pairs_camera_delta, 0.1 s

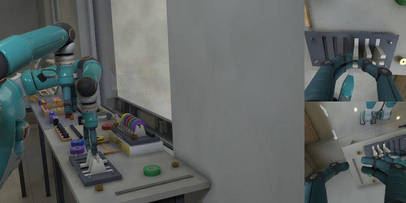R -246 38 1089, 6 98 18, -15 -17 97, 25, tips 0 -22 130, 12 20 130, -12 20 130. L -218 177 1325, 5 98 21, 37 18 -91, 6, tips 0 12 144, 12 -11 146, -12 -11 146. Base. Camera 487, -6 -98 -18

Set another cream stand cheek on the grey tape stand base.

R: position x=+0 y=+0 z=+0 thumb thumb_x=+0 thumb_y=+0 thumb_z=+0 index index_x=+0 index_y=-1 index_z=+0 middle middle_x=+0 middle_y=-1 middle_z=+0 | L: position x=+0 y=+2 z=+0 rotation rx=+0.2 ry=-0.1 rz=+0.0 grip=-6 thumb thumb_x=+0 thumb_y=-18 thumb_z=-10 index index_x=+0 index_y=+15 index_z=-7 middle middle_x=+0 middle_y=+15 middle_z=-7 | base forward=+0 left=+0 turn_left=+0.0
